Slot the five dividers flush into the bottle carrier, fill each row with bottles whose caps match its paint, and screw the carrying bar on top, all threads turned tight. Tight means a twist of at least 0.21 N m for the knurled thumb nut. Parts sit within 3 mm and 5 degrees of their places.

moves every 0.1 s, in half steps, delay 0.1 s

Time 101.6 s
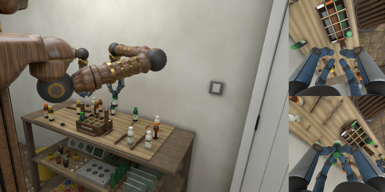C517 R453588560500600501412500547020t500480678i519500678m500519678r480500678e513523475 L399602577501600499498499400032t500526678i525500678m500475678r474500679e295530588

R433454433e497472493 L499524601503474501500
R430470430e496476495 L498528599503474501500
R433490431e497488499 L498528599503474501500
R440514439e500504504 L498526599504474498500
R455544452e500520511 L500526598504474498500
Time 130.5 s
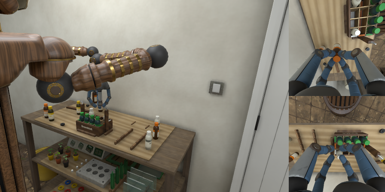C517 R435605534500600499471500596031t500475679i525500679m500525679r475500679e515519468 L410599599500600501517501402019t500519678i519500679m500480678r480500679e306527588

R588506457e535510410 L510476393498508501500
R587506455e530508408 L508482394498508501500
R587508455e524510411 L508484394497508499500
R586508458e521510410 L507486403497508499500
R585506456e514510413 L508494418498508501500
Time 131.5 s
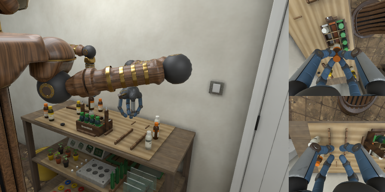C517 R483610511499600500471500596031t500475679i525500679m500525679r474500679e527523415 L415595556500600501504501400019t500519678i519500679m500480678r480500679e315522587

R585506456e493510435
R578508459e493510449
R564514467e495512463
R545522478e498518481
R523532488e502522495
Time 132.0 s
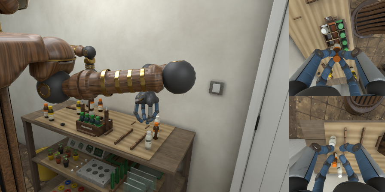C517 R509613498499600500471500596031t500475679i525500679m500525679r474500679e525527396 L415596556500600500503500400019t500519678i519500679m500480678r481500679e315523587

R507528495e503516503
R499512498
hold
hold
hold
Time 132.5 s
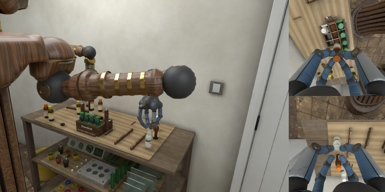C517 R512619497500600500471500596031t500475679i525500679m500525679r474500679e525530395 L415597556500600500503500400019t500519678i519500679m500480678r481500679e315523587

hold
hold
hold
R496496500
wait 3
R497522499t500497500i502500500m500502500r498500500 L496512500499500498500
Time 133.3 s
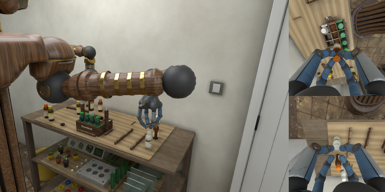C517 R512618497500600500471500596031t500475679i525500679m500525679r474500679e525530395 L415596556500600500503500400019t500519678i519500679m500480678r481500679e315523587

R498546496 L496528500498500496500e494534507
R499546498t500498500 L496542500e494536507
R497534499 L496550500e498530505
R497526497 L496550500e504532505
R497518497 L497546499
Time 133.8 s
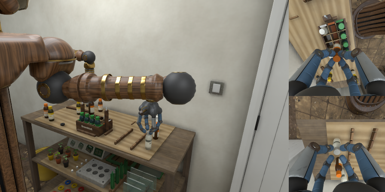C517 R512628497500600500471500596036t500472679i527500679m500527679r472500679e526536396 L414606557501600499503499400019t500519678i519500679m500480678r481500679e314529589

R497510499 L497536499
R496502500 L497530497
L497532499
L497538499
L497544499
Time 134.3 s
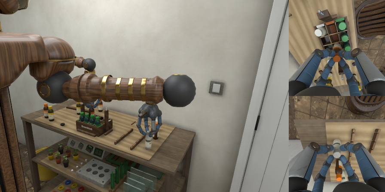C517 R512631497500600500471500596036t500472679i527500679m500527679r472500679e526537396 L414617556501600500503499400019t500519678i519500679m500480678r481500679e315535589

L497546499
L497536499
L497524497
R497498499 L496512500
hold
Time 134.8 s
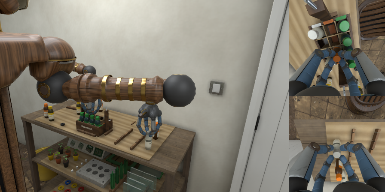C517 R512631497500600500471500596036t500472679i527500679m500527679r472500679e526537396 L414628556501600499503499400019t500519678i519500679m500480678r481500679e316541590

L497496499
hold
Rt500502500i497500500m500497500r502500500 L497498499t500491495i483501490m501514492r516498491
Rt500508500i492500500m500492500r508500500 Lt500497498i494500497m500505497r506499497
Rt500511500i488500500m500488500r511500500 Lt500501500i501500500m500499500r499500500
Rt500504500i498500499m500498499r503500499 Lt500501500i501500500m500499500r499500500
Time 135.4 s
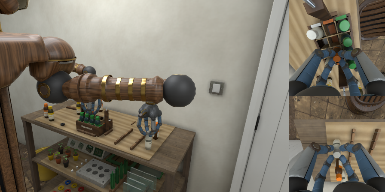C517 R512631497500600500471500596030t500475679i524500679m500524679r475500679e526537396 L414628557501600500503500400020t500520678i520500679m500480678r480500679e316542590

Rt500503498i493500496m500492496r507500496 Lt500502500i501500500m500499500r499500500
Rt500508494i486500491m500484490r514500491 Lt500502500i502500500m500498500r498500500
Rt500513492i480500489m500479488r520500489 Lt500503499i503500499m500497499r497500499
Rr519501490 Lt500502500m500497500
Rm501481489r518501490 Lm500498500
